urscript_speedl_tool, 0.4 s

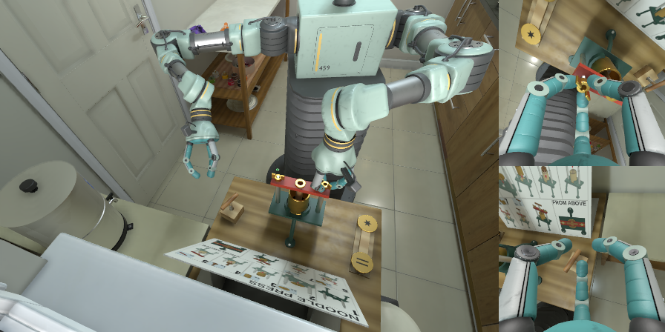R -174 555 434, 3 64 -76, -74 53 42, 33, tips 0 -24 147, 21 12 146, -21 12 146. L 152 528 358, 0 100 0, -75 0 -66, 15, tips 0 17 146, 13 -7 146, -14 -7 146. Base. Camera 774, -7 77 63, 100 8 0

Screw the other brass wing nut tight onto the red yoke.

speedl(in_tool([0.000, 0.000, 0.000, 0.00, 0.00, 0.00]), a=5) # right
rq_move(197) # right
set_thumb([0.000, 0.000, 0.000]) # right
set_index([0.000, 0.000, 0.000]) # right
set_middle([0.000, 0.000, 0.000]) # right
speedl(in_tool([-0.001, 0.000, 0.018, 0.00, 0.00, 0.00]), a=5) # left
rq_move(255) # left
set_thumb([0.000, 0.003, 0.001]) # left
set_index([0.004, -0.002, 0.003]) # left
set_middle([-0.002, -0.004, 0.002]) # left
set_base([0.000, 0.000, 0.000])
